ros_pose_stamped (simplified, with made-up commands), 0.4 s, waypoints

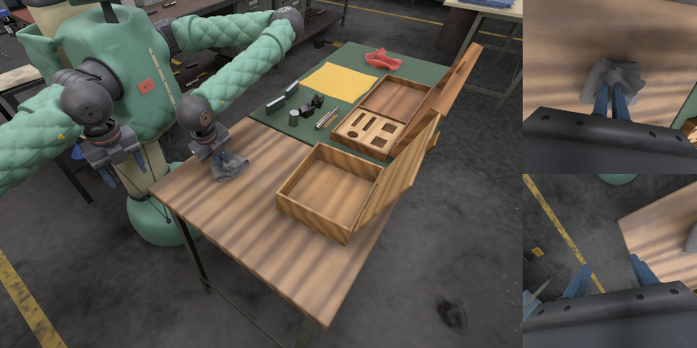R 409 -444 131, 0 0 -100, 46 89 0, 70. L 556 -236 40, 12 23 -97, 45 86 26, 9. Base. Camera 905 -749 635, -26 63 -73, 93 37 -1
right_pose: {position: {x: 0.4093, y: -0.4442, z: 0.1306}, orientation: {x: 0.238, y: 0.971, z: 0.001, w: 0.000}}
right_gripper: {position: 0.0697}
left_pose: {position: {x: 0.5556, y: -0.2357, z: 0.0404}, orientation: {x: 0.236, y: 0.963, z: 0.127, w: 0.029}}
left_gripper: {position: 0.0090}
base: {forward: 0.0000, left: 0.0000, turn_left: 0.000}

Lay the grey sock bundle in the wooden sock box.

right_pose: {position: {x: 0.4092, y: -0.4443, z: 0.1307}, orientation: {x: 0.238, y: 0.971, z: 0.001, w: 0.000}}
left_pose: {position: {x: 0.5461, y: -0.2532, z: 0.0388}, orientation: {x: 0.236, y: 0.963, z: 0.127, w: 0.029}}
left_gripper: {position: 0.0599}
